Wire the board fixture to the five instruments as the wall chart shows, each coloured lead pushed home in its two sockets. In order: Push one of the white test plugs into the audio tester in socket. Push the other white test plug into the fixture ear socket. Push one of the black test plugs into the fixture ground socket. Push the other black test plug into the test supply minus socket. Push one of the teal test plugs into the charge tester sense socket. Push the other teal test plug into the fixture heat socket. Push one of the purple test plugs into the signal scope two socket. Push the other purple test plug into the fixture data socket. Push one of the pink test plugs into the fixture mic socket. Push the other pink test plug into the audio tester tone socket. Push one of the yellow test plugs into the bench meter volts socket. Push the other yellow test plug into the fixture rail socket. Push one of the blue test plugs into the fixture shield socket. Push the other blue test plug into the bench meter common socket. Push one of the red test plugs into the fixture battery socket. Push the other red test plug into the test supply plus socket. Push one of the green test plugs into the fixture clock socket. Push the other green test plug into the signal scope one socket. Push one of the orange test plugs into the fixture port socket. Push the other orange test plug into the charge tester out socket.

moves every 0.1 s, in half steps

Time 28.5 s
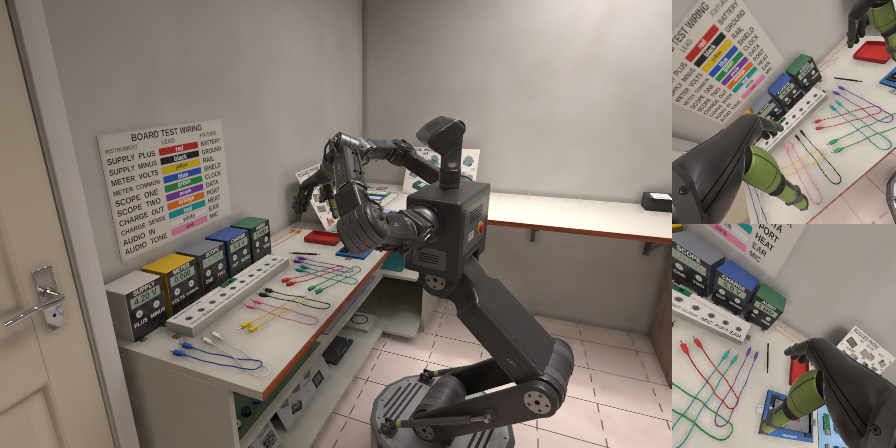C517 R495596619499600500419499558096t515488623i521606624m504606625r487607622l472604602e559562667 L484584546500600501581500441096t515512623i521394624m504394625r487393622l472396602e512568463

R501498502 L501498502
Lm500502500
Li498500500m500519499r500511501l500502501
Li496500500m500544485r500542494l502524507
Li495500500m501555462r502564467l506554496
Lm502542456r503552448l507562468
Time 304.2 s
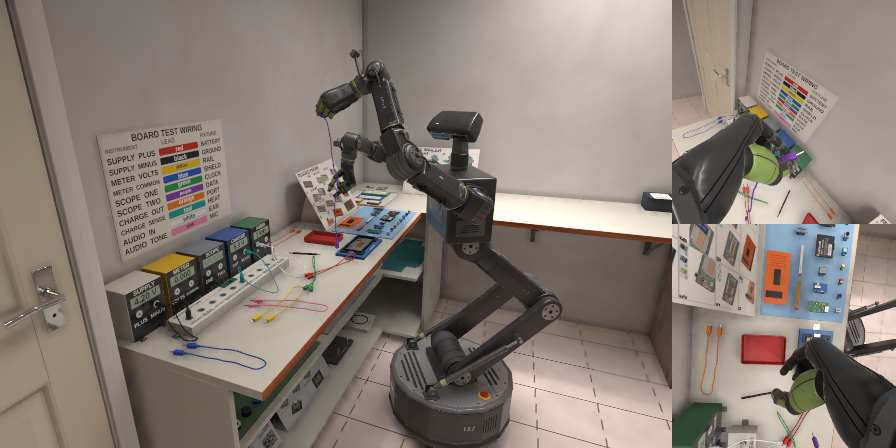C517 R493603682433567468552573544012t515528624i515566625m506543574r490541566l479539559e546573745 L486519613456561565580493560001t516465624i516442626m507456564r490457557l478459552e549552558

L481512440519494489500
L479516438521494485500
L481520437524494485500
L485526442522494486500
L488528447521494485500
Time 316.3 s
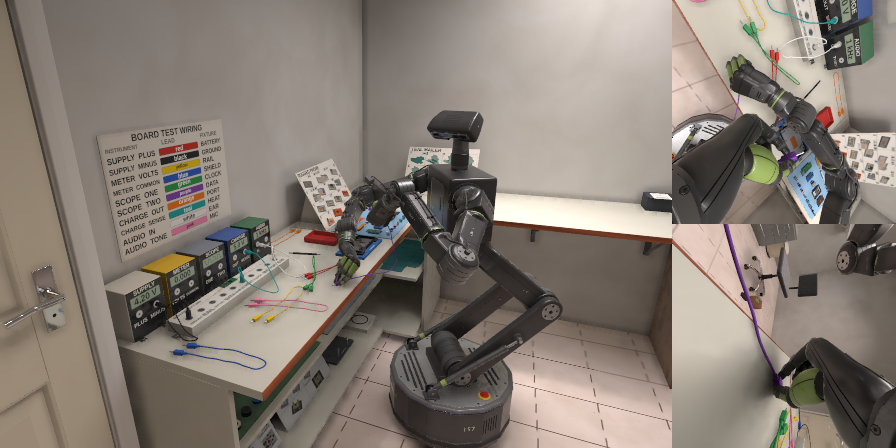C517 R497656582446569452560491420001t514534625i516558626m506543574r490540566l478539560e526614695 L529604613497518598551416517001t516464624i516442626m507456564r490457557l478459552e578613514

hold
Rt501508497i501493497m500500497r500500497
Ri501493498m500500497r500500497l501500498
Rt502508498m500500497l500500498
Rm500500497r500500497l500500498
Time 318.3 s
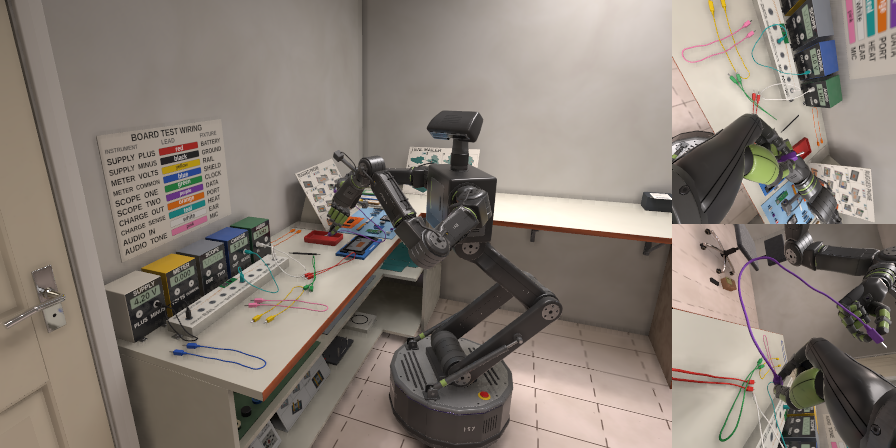C517 R491623623448577463526473407000t514535624i516556625m507545563r490543556l478542551e534596733 L496584604482522596552420528001t516464624i516442626m507456564r490457557l478459552e559604525

R460452591490526483500t501509497i501492497 L417442479494492499500t501487496i502514495l500500499
R459454590487528479500t501507498i501493498e533488552 L418442476493492498500t501485495i502515494
R464460576489526481500e528486539 L430450479493492498500t502484494i503517493e475470526
R475472551492518486500m500500501l501500501e510492517 L453466487494494499500e475460531
R487486527494510492500r500500501e508498511 L475480493494496499500i503516494
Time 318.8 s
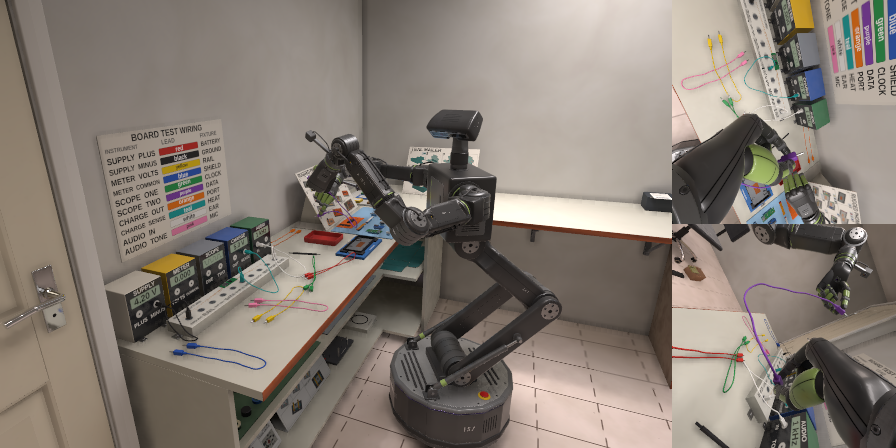C517 R481613644453582466500462408001t514535624i516557626m507545563r490543556l478542551e542593745 L476571598477528593549421536000t516464624i517443626m507455563r490457556l478459551e548591535

L493490498t502486496i502514495
R501494502 Lt501488496i501512495
Lt501493498i500507497
hold
Ll501500501
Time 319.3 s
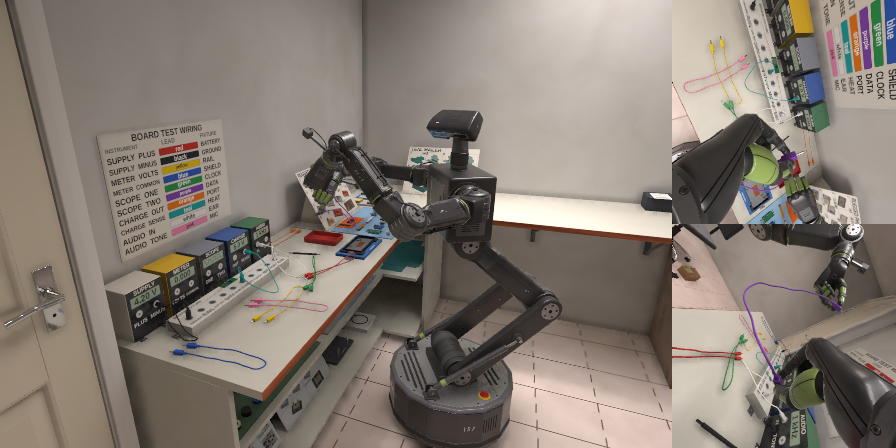C517 R481612645454582466498460408001t514535624i516557626m507545564r490543557l479542552e543593746 L474570598476529593548421537001t516464624i516442625m507455563r490457556l478459551e548589536

Li501508498
R503498498
hold
hold
hold
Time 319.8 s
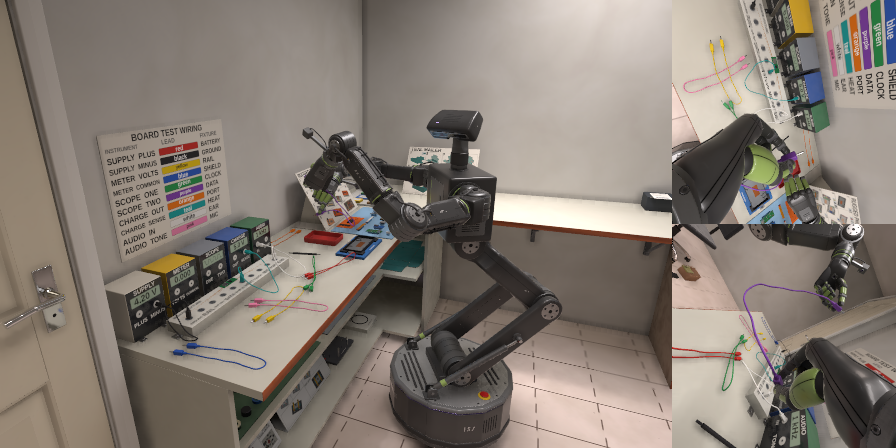C517 R481612645454582466498460408001t514535624i516557626m507545564r490543557l479542552e543593745 L474570598476529593548421537001t516464624i516442626m507455563r490457556l479459551e548589536

hold
B501502499
B506508497
B513517494
R498500494502500499500 L497502492 B521527490
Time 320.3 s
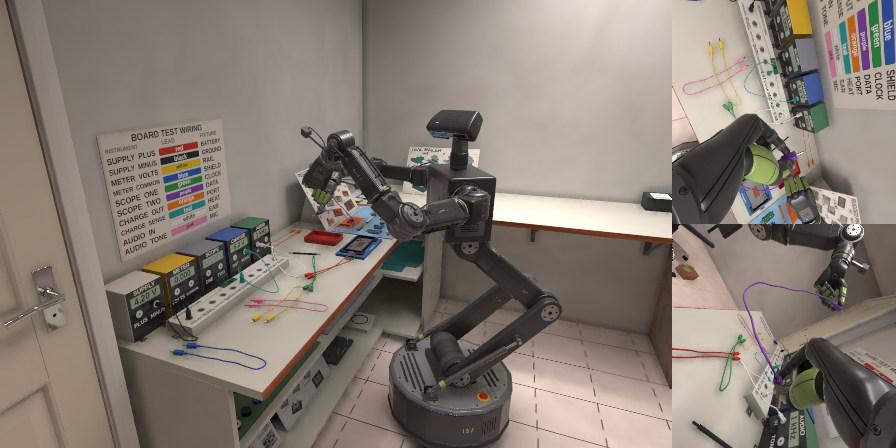C517 R479612644453582466497460408001t514535624i516557626m507545564r490543557l479542552e541593742 L472570597477529593549421537001t516464624i516442626m507455563r490457556l479459551e544589533

L495504489502500499500 B527536487
B532542485
B535546484
B538549482
L505496504 B539550481
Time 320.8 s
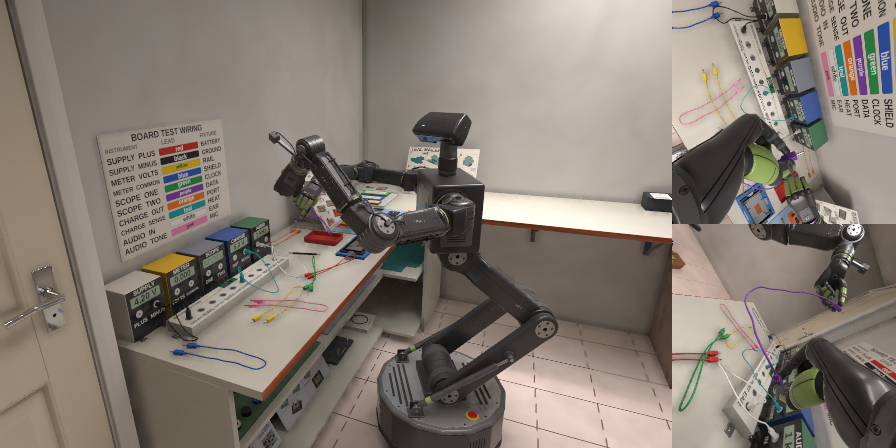C517 R462612627452582469491461408001t514535624i516557626m507545564r490543557l479542552e530593722 L452570580482529594551421534001t516464624i516442626m507455563r490457556l479459551e521589513

B538549482
B535547484
B532542485
B527535487
B521528490
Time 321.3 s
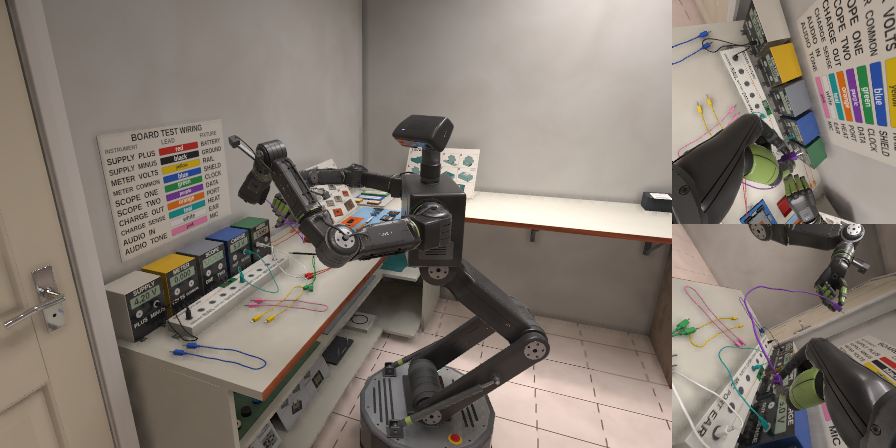C517 R444612610450582473486461409001t514535624i516557626m507545564r490543557l479542552e518593703 L431571564488528595553421530001t516464624i516442626m507455563r490457556l479459551e497589494

B514519493
B506509497
hold
hold
hold
